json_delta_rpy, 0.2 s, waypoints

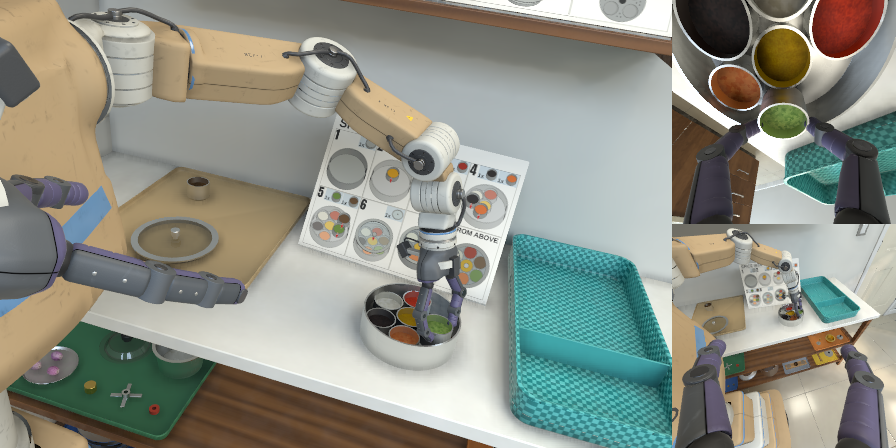R 279 -27 457, 18 86 -47, 96 -25 -8, 126, tips 0 -74 146, 0 74 147. L 488 475 67, 26 -15 -95, 49 87 0, 46, tips 0 31 146, 0 -31 146. Base. Camera 473 -286 659, -21 84 -50, 94 31 12

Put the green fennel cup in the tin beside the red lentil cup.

{"right": {"position": {"x": 0.2, "y": -0.2, "z": -0.1}, "rotation": {"roll": 0.1, "pitch": 0.0, "yaw": 0.0}}, "left": {"position": {"x": -0.6, "y": 0.4, "z": -15.2}, "rotation": {"roll": 0.1, "pitch": -0.1, "yaw": 0.0}, "grip": 0.25, "thumb": {"thumb_x": 0.0, "thumb_y": -9.4, "thumb_z": -2.1}, "index": {"index_x": 0.0, "index_y": 12.6, "index_z": -2.4}}, "base": {"forward": -0.1, "left": 0.1, "turn_left": 0.0}}
